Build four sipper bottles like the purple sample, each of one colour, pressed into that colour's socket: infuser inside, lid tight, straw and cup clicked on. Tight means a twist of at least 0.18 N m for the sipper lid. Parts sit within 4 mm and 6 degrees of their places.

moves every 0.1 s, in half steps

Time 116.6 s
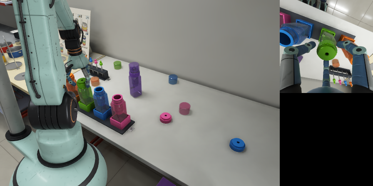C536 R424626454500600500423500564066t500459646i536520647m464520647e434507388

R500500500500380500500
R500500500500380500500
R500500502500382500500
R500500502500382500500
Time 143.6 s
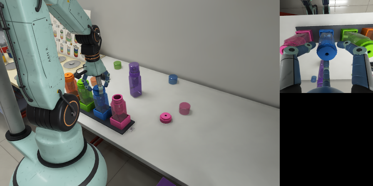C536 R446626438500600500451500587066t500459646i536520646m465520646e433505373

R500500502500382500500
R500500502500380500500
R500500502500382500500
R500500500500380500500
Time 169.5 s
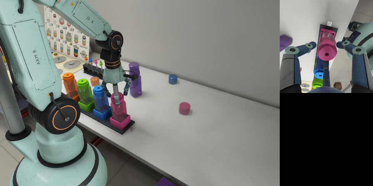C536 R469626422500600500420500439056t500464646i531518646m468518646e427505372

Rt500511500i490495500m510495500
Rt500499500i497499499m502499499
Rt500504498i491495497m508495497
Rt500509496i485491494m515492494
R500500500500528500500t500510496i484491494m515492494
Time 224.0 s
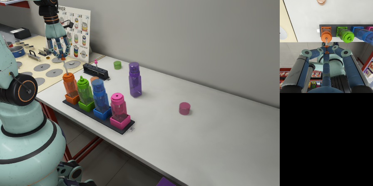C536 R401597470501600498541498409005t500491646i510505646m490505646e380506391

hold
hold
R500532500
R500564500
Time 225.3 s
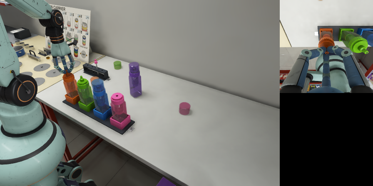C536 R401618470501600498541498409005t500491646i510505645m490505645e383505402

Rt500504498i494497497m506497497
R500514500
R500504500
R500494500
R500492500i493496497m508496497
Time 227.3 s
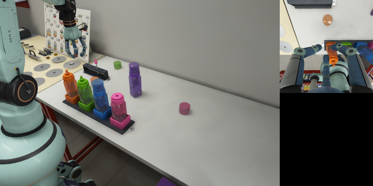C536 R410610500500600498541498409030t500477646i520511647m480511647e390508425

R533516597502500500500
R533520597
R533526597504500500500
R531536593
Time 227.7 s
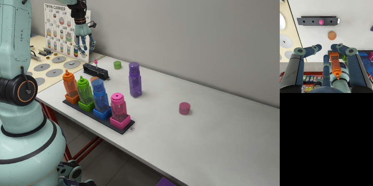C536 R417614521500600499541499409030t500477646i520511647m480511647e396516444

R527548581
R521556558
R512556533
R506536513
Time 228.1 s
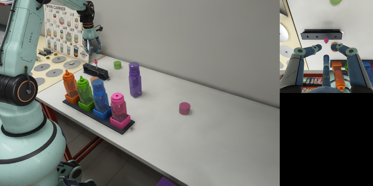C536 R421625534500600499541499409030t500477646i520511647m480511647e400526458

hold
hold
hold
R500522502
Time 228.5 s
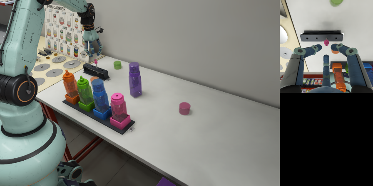C536 R421627535500600500541500409030t500477646i520511647m480511647e400526459

R500542502
R500548502
R500540502
R500524500
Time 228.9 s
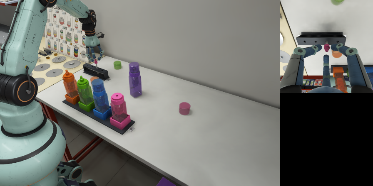C536 R421636535500600500541500409030t500477646i520511647m480511647e402529462

hold
hold
hold
Rt500505500i495498500m504498500
hold
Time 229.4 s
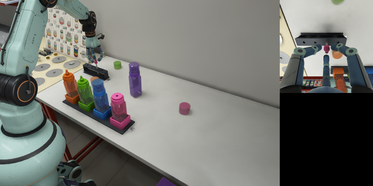C536 R421637535500600500541500409028t500478646i519511647m481511647e402530462

Rt500505500i495498500m504498500
Rt500505500i495497500m505497500
Rt500505500i495497500
Rt500505500i495497500m505497500
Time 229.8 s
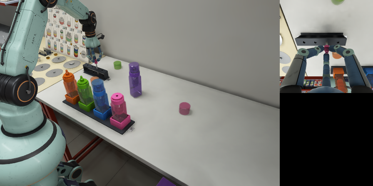C536 R421637535500600500541500409015t500485646i513508647m486508647e402530462

Rt500505500i495497500m505497500
Rt500505500i495497500m505497500
Rt500505500i497498500m503498500
Rt500503498i495497497m505497497
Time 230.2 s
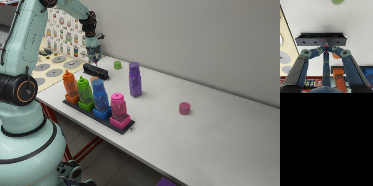C536 R421637535500600500541500409007t500489647i510506648m489506648e402530462

Rt500507495i489493492m511494492
Rt500512492i483490488m517490488
R500482500
R500450500
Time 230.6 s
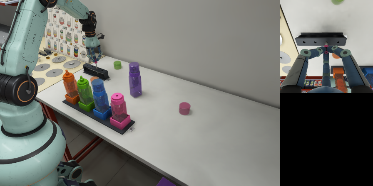C536 R421635535500600500541500409005t500490646i509505646m490505646e402529462

R500420498
R500404496
R508404479
R520420449
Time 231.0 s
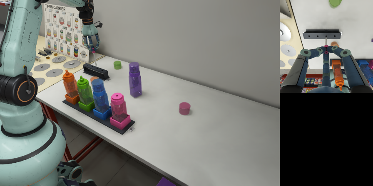C536 R422616533501600500541500409005t500490646i509505646m490505646e399523454

R530438424
R534452412
R538464405
R539470401
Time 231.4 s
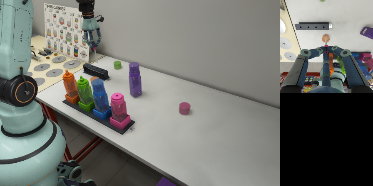C536 R430605515500600501541500409005t500490646i509505646m490505646e398514438

R539474399
R539476401
R541478401
R539480401
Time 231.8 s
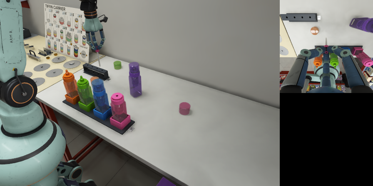C536 R439599493500600501541501409005t500490646i509505646m490505646e394509423

R539482399
R539482399500500500500
R541482401
R541484399
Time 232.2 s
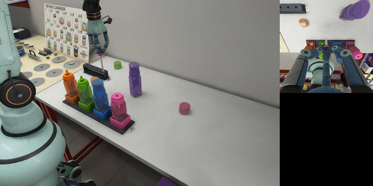C536 R448595471499600501541502409005t500490646i509505646m490505646e387506414

R541486399
R541486399
R543486399
R543490399
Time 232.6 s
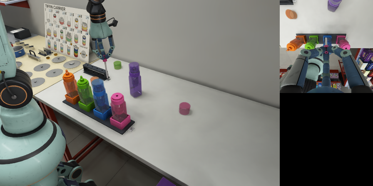C536 R457592449499600502541502409005t500490646i509505646m490505646e382506411

R541492399
R543496397
R538506409
R530518428
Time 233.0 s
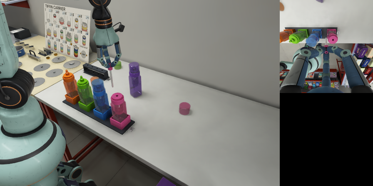C536 R466591428499600502541502409005t500490646i509505646m490505646e383506412

R521520453
R510510479498500498500
Ri483492489m516492490
R500500500498500498500
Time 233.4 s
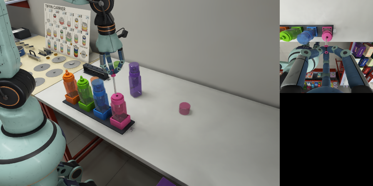C536 R468594422500600501541501409005t500490646i509505646m490505646e385506413

hold
hold
hold
R502506500498500498500
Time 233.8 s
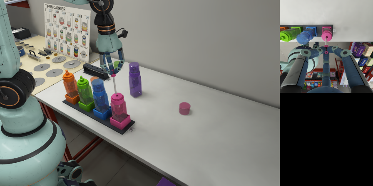C536 R468594422500600500541500409005t500490646i509505646m490505646e385506413

R504512500
R502516502
R502518500
R500514500
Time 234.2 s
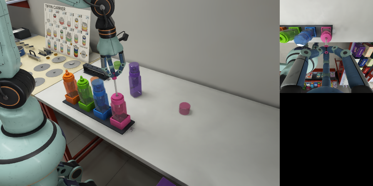C536 R469597422501600499541499409005t500490646i509505646m490505646e386506413

hold
hold
hold
R500532500
R500564500
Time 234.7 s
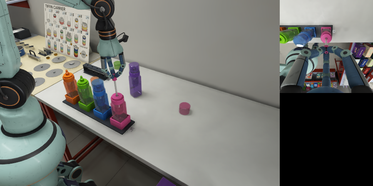C536 R469600422501600499541499409005t500490646i509505646m490505646e387506413

R502576500
R502576500
R500558500
R498540500
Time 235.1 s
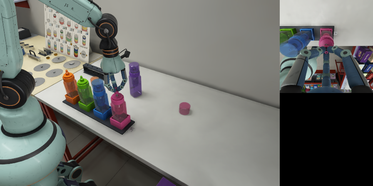C536 R469616422500600499541499409005t500490646i509505646m490505646e395507414

R498528500
R500524500
R498520500498500500500
Ri484491490
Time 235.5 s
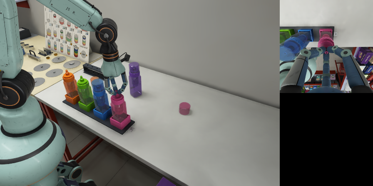C536 R469619422501600499541498409005t500490645i509505646m490505645e396508414

hold
hold
R500504500
R500494500
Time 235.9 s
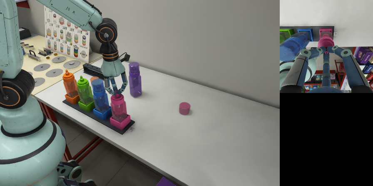C536 R469619422501600498541498409005t500490645i509505646m491505646e396508414

R500494500
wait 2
R500500500t500506497i491495495m508495495
R500498500t500500499i499500500m501500500
R500472500t500498500i502501500m498501500
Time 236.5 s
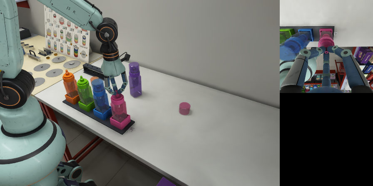C536 R469618422501600498541498409007t500489646i510506647m490506646e396508414

R501442506t500496500i503502500m497502500
R503428530502498500500t500490501i510505500m491505500
R504434556500496500500t500478501i520511500m481511500
R499460579500496502500t500471501i527516500m474515500
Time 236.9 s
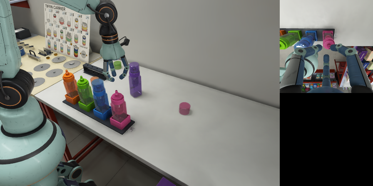C536 R469603431501600498543498410036t500473647i522513647m478513646e390507414

R491486596500496502500t500476500m479512500
R481506601502496502500
R471516598502494502500
R462524593i502501500
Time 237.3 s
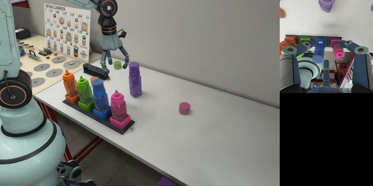C536 R464605452501600498546498411075t500454647i539523646m461522646e392507416

R456530589502496500500
R450536590502496500500
R447536584502496502500
R445538581502494502500
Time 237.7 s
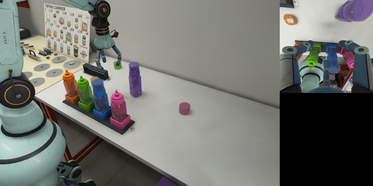C536 R453612471501600498549498413075t500454647i540523647m461522646e395508420

R442540579
R440542577502496502500
R440544575502494502500
R440546573
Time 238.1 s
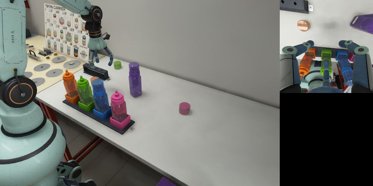C536 R440621488501600499552498415075t500454647i540523647m461522646e397510427

R440548571502496502500
R440552571502496502500
R443554569502496502500
R449562564502496502500
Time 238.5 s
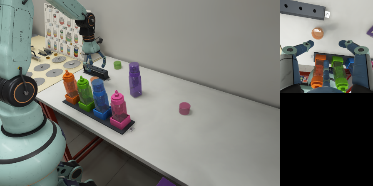C536 R427632503500600499555499416075t500454647i540523647m461522646e399515439

R456570557502496502500
R470574540502496500500
R486568520
R497542506
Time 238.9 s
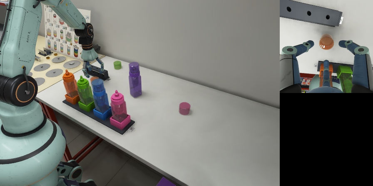C536 R421646510500600499556499417075t500454647i540523647m461522646e401521451

hold
hold
hold
R500528502
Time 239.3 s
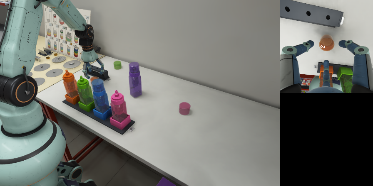C536 R421647510500600500556500417075t500454647i540523647m461522646e402522452

R500554502
R500558502
R500548500
R500530498
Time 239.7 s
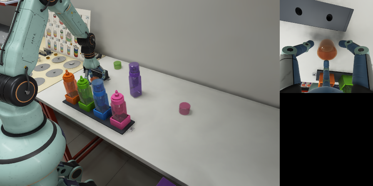C536 R421659511500600500556500417075t500454647i540523647m461522646e405527458

hold
hold
hold
Rt500512500i490494500m510494500
hold
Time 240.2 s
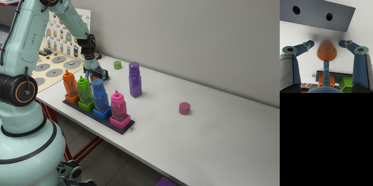C536 R421659511500600500556500417072t500456647i538522647m462522646e405528459

Rt500512500i490494500m510494500
Rt500504500i496498500m503498500
Rt500505499i493496499m506497499
Rt500510497i487492496m513493496
Rt500516494i480488491m520488491
